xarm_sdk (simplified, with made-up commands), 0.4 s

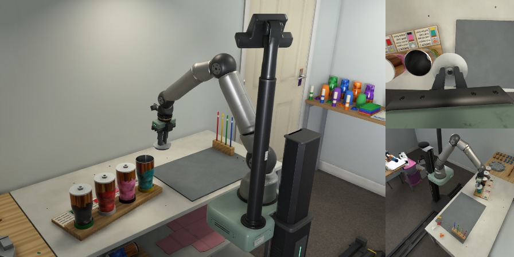R 560 89 248, 14 1 -99, 11 -99 1, 21. Base. Camera -766 1060 986, 70 -61 -38, -65 -76 2
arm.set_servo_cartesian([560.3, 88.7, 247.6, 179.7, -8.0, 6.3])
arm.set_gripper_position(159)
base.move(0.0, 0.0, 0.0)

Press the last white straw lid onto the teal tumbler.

arm.set_servo_cartesian([561.9, 174.3, 257.4, 180.1, -8.1, 9.7])
arm.set_gripper_position(4)
